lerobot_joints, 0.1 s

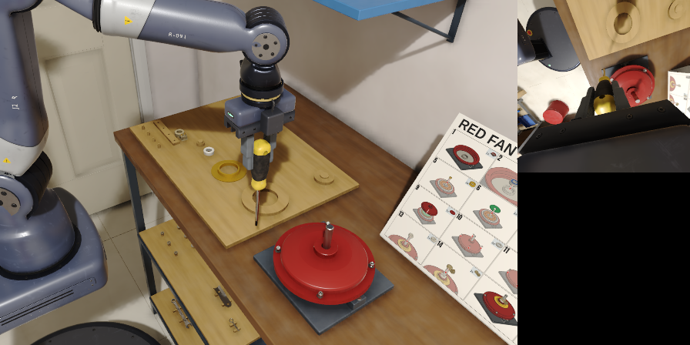R joints 30 22 79 1 79 -119, 433 -214 236, 0 1 -100, 100 -3 0, 31. Torso joints 498. Base. Camera 52 -738 715, 46 63 -62, 82 -57 3
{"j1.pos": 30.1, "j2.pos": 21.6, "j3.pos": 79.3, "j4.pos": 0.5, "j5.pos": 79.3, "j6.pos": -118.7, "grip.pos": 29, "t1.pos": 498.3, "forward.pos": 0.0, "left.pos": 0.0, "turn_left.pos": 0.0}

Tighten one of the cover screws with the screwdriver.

{"j1.pos": 32.2, "j2.pos": 23.3, "j3.pos": 76.7, "j4.pos": 0.1, "j5.pos": 80.0, "j6.pos": -142.7, "grip.pos": 20, "t1.pos": 498.3, "forward.pos": 0.0, "left.pos": -0.2, "turn_left.pos": 0.0}
